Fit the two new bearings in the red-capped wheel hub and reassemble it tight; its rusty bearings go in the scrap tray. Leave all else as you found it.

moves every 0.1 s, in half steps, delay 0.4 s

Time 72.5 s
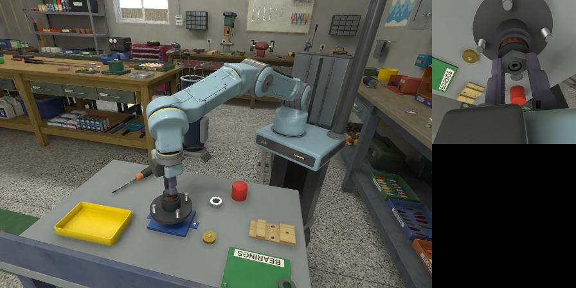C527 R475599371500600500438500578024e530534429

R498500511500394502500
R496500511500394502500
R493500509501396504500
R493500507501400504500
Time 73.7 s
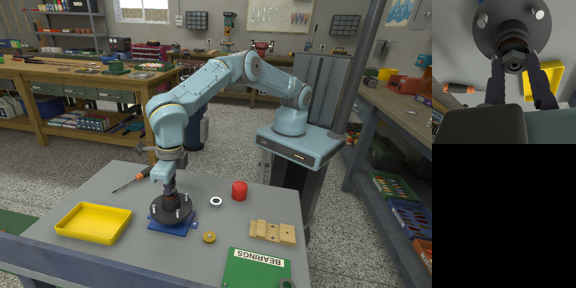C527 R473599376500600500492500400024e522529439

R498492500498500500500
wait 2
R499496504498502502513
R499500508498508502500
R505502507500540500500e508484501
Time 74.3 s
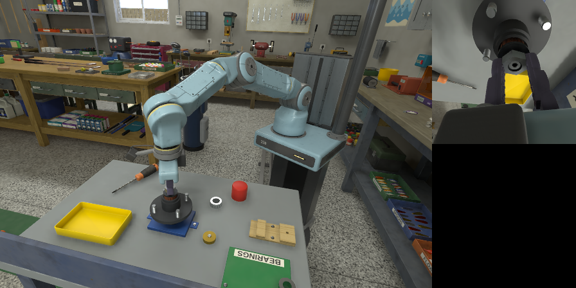C527 R473599376501600500519500402024e519531441

R511504504500574498500e517480491
R516500499498592498500
R514500498498598500500
R515502491500598500500
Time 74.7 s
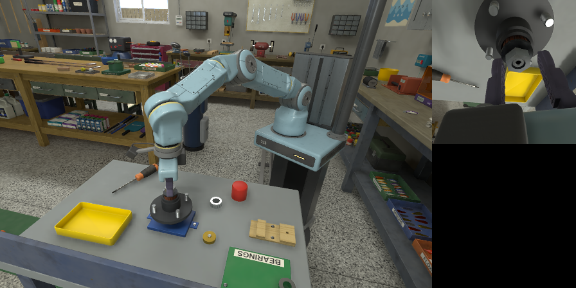C527 R472599377500600499512499401037e519530442

R512500488500598498500
R510498488500602500500
R508500487500602500500
R505500483500604500500
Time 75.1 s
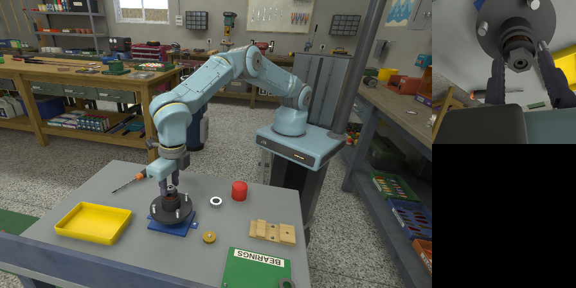C527 R475599377499600499446499416037e523526440

R501500484500608498500
R497500484498610498500
R495500485500610500500
R491500485500612500500
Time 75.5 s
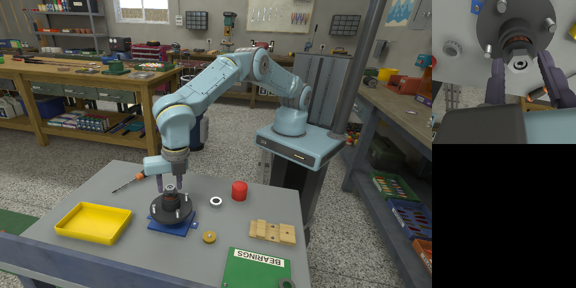C527 R477599374499600500402499478037e527526436

R488502488500610500500
R485500496500610498500
R486502500500594498463
R492500501500550500500
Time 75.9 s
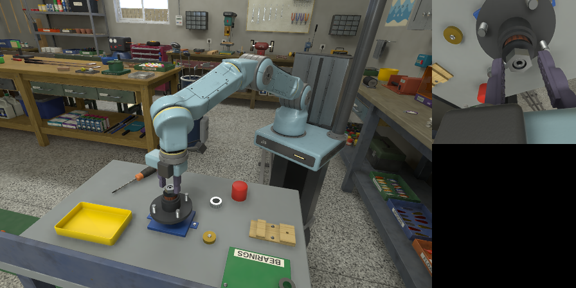C527 R477599370500600500419499558037e530530431

R498500500500514500500
hold
hold
hold
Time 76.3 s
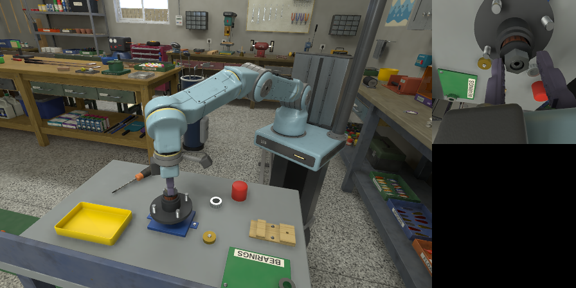C527 R474599370500600501478499598031e530537428

R502498498498482500500
R506498501500440500500
R509498505500406500500
R509498507500392500500
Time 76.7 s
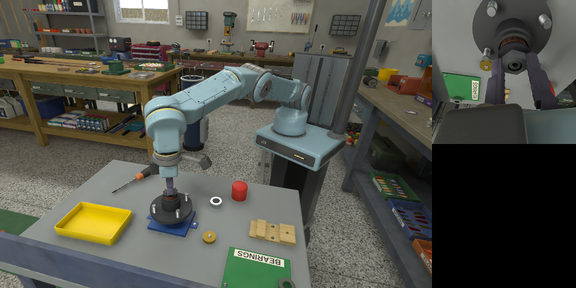C527 R474599370500600501481499598024e530538428

R508498509500392502500
R506498509500394502500
R504498510500394502500
R502498510500392502500
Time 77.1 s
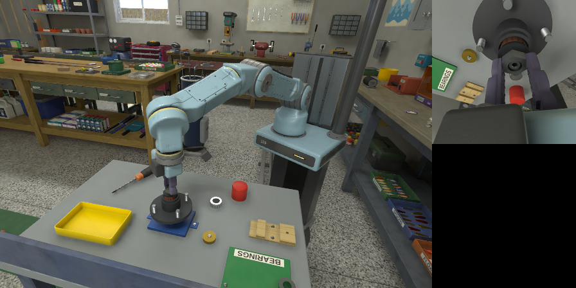C527 R475599371500600501436499577024e530535430

R498498511500394502500
R496498511500394502500
R495500509500398502500
R493500507500398502500
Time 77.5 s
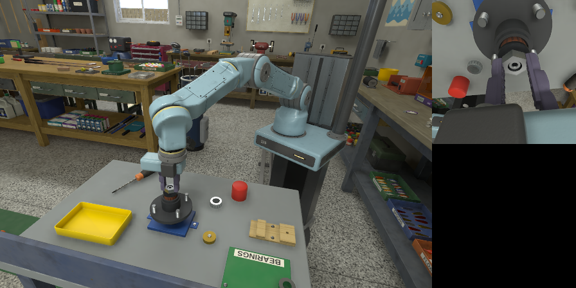C527 R476599373500600500400500507024e528529433

R491500506500400502500
R490500504500402502500
R490498502500402502500
R490496502500402502500e479512518
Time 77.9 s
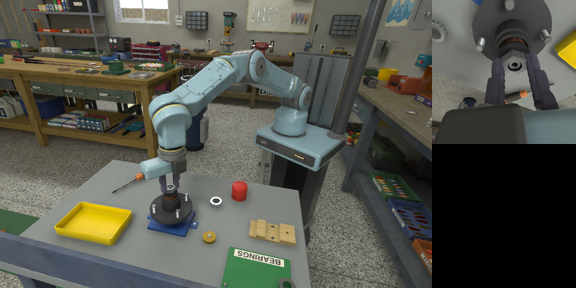C527 R475599375500600500426500433024e525528437

R492494499500420502500e475516520
R496492499498460502500
hold
hold
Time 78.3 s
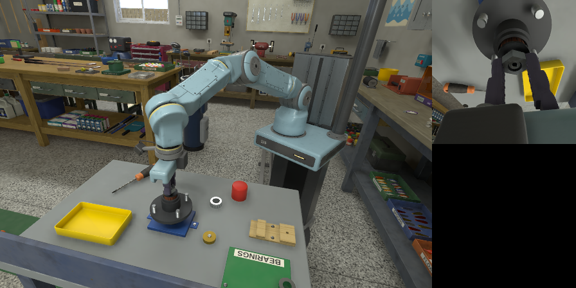C527 R473599376501600500491500400024e522529439

R499496504498500500513
R499500508500506500500
R504500510500540500500e514480498
R511502504498576500500e526470488
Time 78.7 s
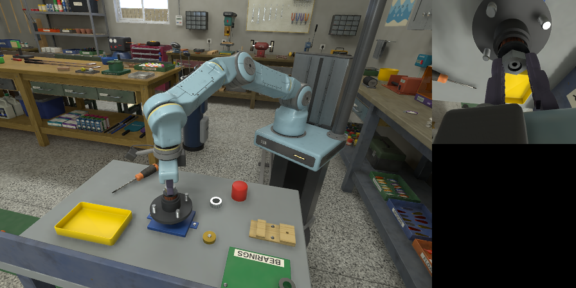C527 R472599376500600500518500402024e519531442

R516500499498592500500
R514500498500596500500
R511502494500598500500
R513502490500600500500
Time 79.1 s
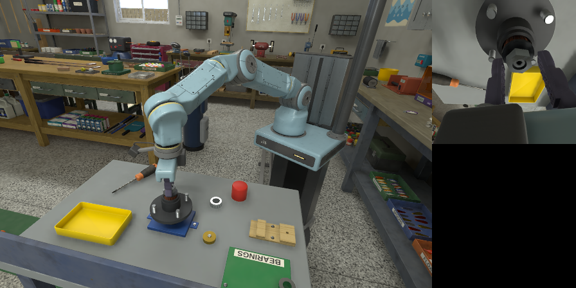C527 R473599377500600500498500400037e520529442

R512500488500602500500
R508500485500602500500
R505500483500604498500
R501500484498608498500
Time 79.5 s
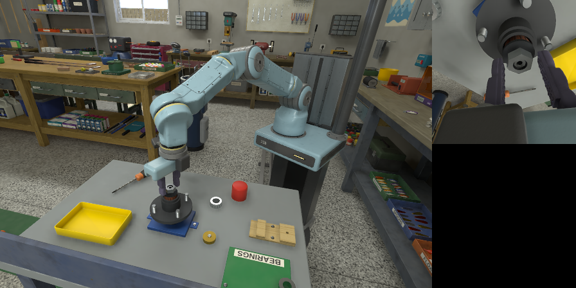C527 R476599376500600500431499428037e524525439

R497500484500610500500
R495500485500610500500
R491500483500612500500
R486500490500612500500
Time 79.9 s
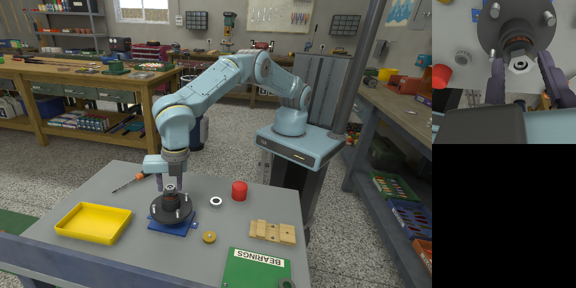C527 R477599373500600500400500499037e528527435

R485502494500612498500
R486500500500594498463
R490500502500550500500
hold
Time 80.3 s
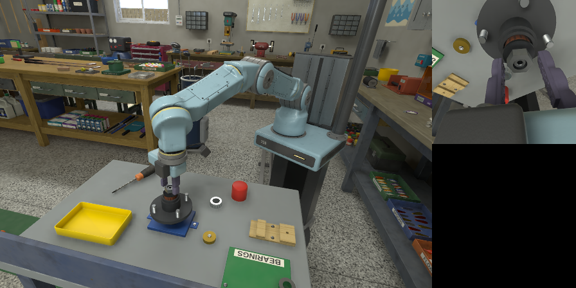C527 R476599370499600500433499574037e530532430

hold
hold
hold
R504500497498482500500
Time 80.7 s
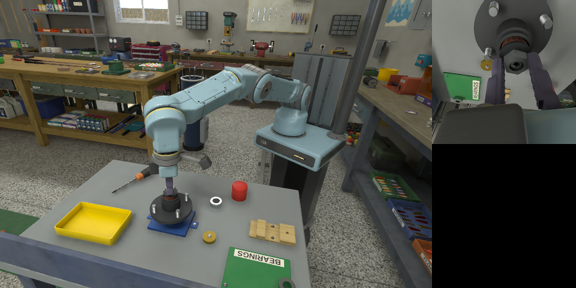C527 R473599370500600501482499598024e530538428

R506500501498440500500
R511500504500406500500
R510500509500394500500
R510500509500392500500
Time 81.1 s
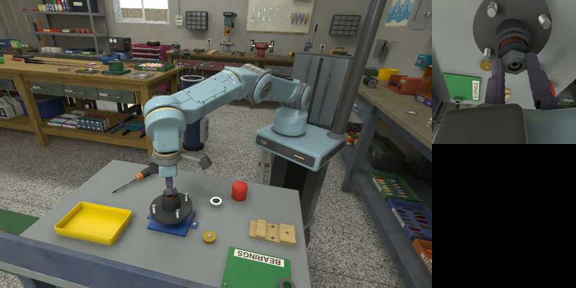C527 R473599370500600501480499598024e530538428

R506500511500390500500
R504500512500390500500
R502500512500392502500
R500500512500392502500
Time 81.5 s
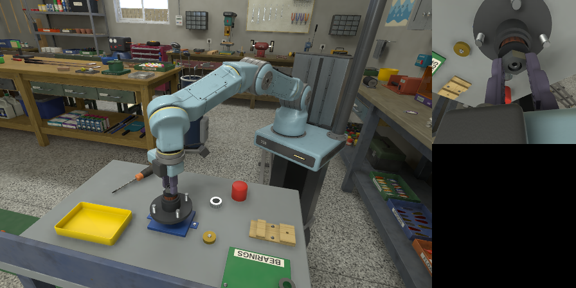C527 R475599371500600500423500564024e530533430

R496500513500394502500
R494500511500394502500
R491500510500396502500
R491500508500398502500
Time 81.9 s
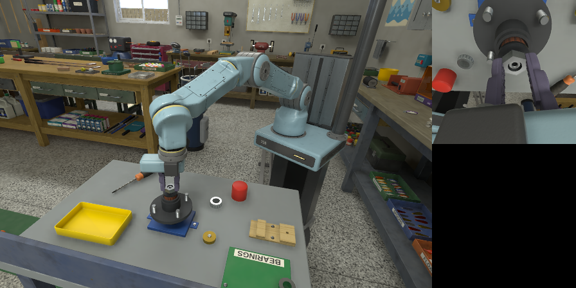C527 R476599373500600500401500487024e528529434

R489500506500400502500
R488498504500402502500
R488496502500402502500e477512518
R490496500500420502500e475516520
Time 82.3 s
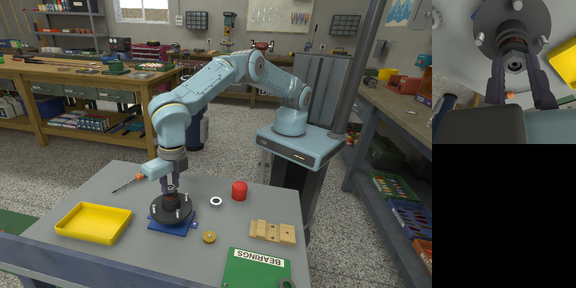C527 R475599375501600500439500421024e525528438

R494494499498460502500e486508512
hold
hold
hold
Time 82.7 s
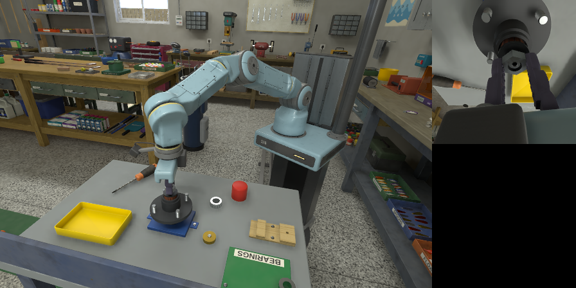C527 R473599376501600500508500400024e521530441

R497498505498500502513
R497500509500508502500
R504502510500542500500e513478496
R508502511500576500500e525470490
R512502508500594500500e525472490
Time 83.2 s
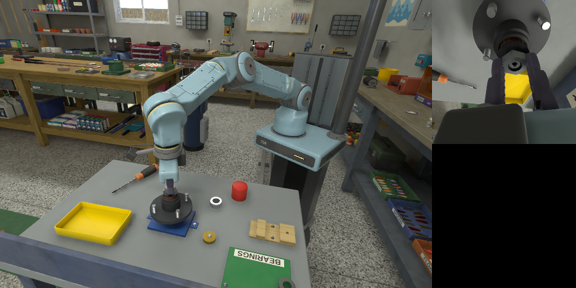C527 R473599376501600500519500402024e519531442

R513500504500598500500e521480492
R515500493500598500500
R514502488500598500500
R510498486500600500500
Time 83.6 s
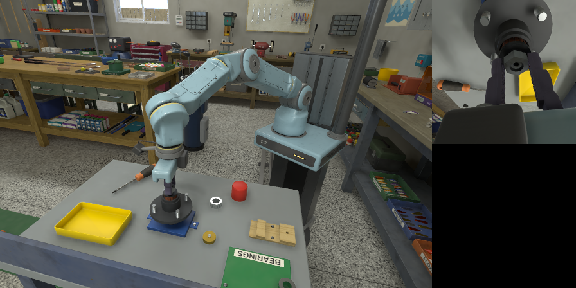C527 R474599377500600500480500402030e521528441

R508500485500604500500
R506500485500606500500
R501500484500606500500
R499500482500610500500
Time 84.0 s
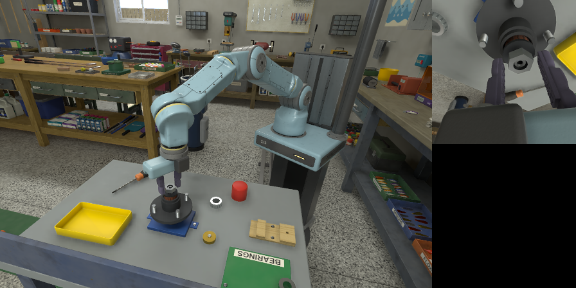C527 R477599376500600500419500442037e526525438

R495502483500612498500
R491500485498612498500
R486500490500612500500
R485500496500610500500
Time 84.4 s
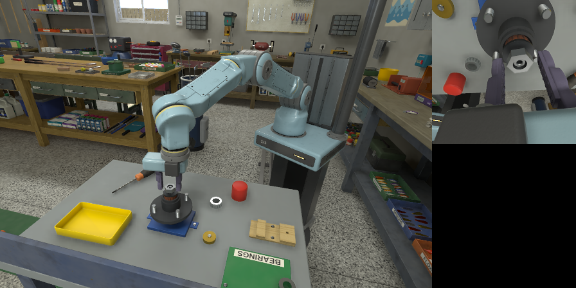C527 R477598372499600500402499519037e529527433

R486502500500592500463
R490500502500550500500
hold
hold
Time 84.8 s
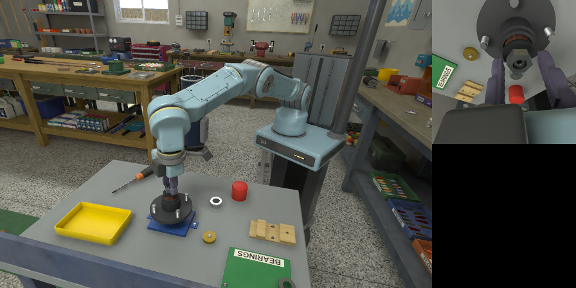C527 R475599369500600501451499587037e530535429

R502500500
hold
R502500500500482500500
R507500503500442500500
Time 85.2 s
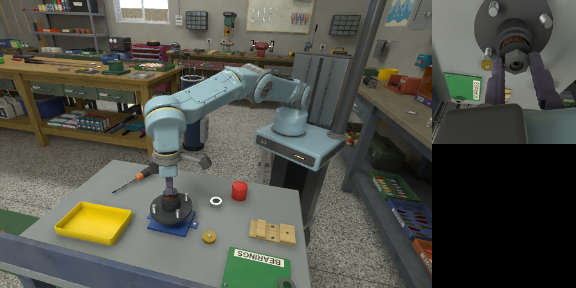C527 R474599370500600501482499598027e530538428

R509500507500406500500
R508500511500394500500
R506500511500392500500
R504500512502394502500
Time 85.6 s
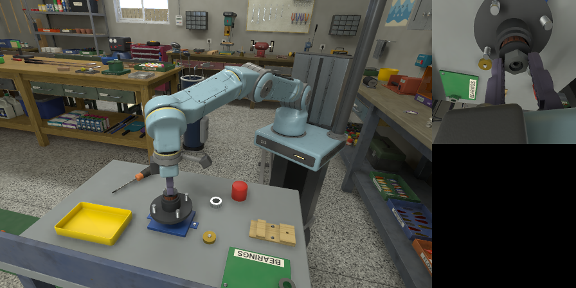C527 R474599370500600501471499596026e530538428

R502500512502394502500
R498500512500394502500
R496500513500392502500
R494500511500394502500
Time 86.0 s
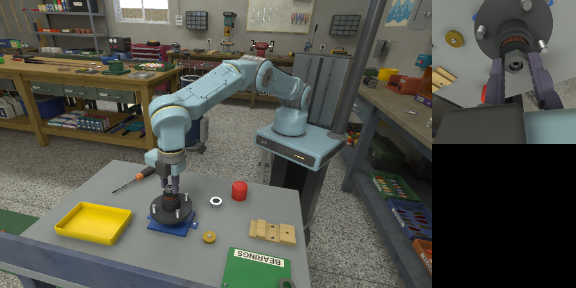C527 R476599371500600500411500545026e530531431

R491500510500396502500
R489500508500398502500
R489500506500400502500
R488500504500402502500
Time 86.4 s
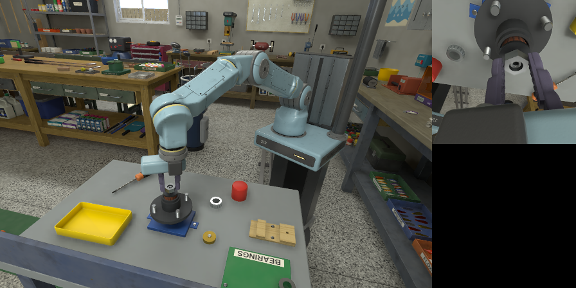C527 R476599374500600500406500466026e527528435

R488498502500404502500
R488496500500402500500e475518518
R489494498500420500500e473520521
R493496497498462500500
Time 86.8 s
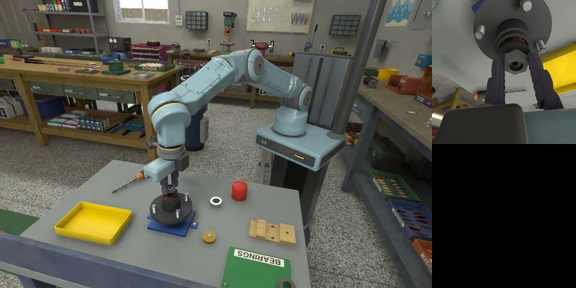C527 R475598376500600500456500410026e524528438

R498498498
hold
hold
R500484498
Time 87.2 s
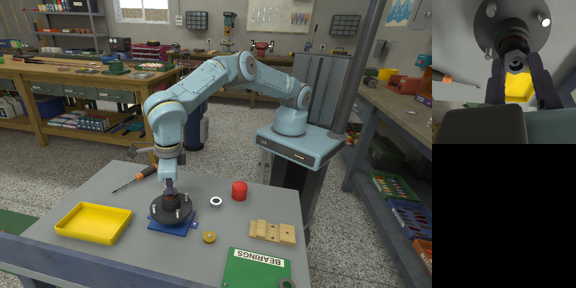C527 R473598376500600500517500401026e519531442

R504468499
R523460504500514500500
R546464511500528500500
R571478515500538500500
R588498520500542500500
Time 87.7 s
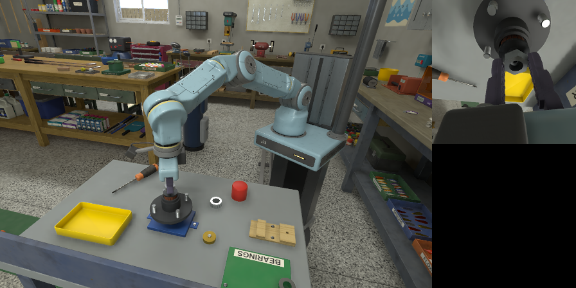C527 R472597376500600500518500402026e519530442

R595516521500544500500
R599526520500546498500
R596538518500546498500
R594550517500548500500
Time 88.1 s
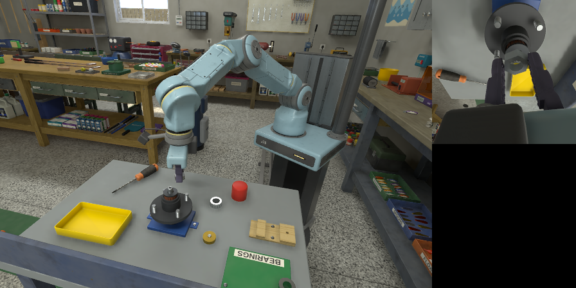C527 R482590378500600499500499400026e523517446

R584560515500548500500
R577570512500548498500
R562580510500546498500
R550588506500546500500
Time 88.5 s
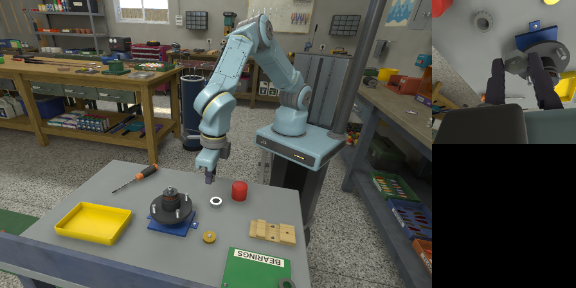C527 R503595382500600500466499406026e532504449

R531582503500540500500
R514568500500530500500
R504546499498516500500
R502526500
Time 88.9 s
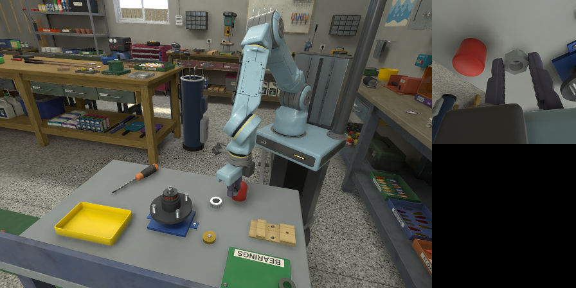C527 R520610386500600500435500424026e538504444

R500512500500502500500
R500506500500500500514
hold
R500502500
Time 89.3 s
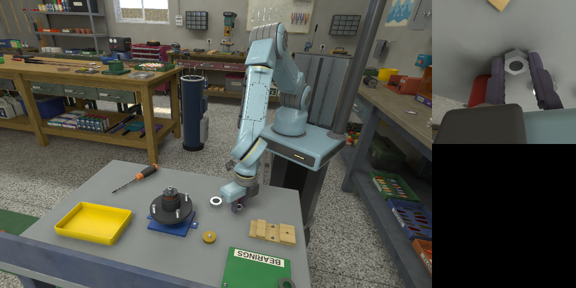C527 R524625386500600500420500440026e539510436

hold
hold
hold
hold
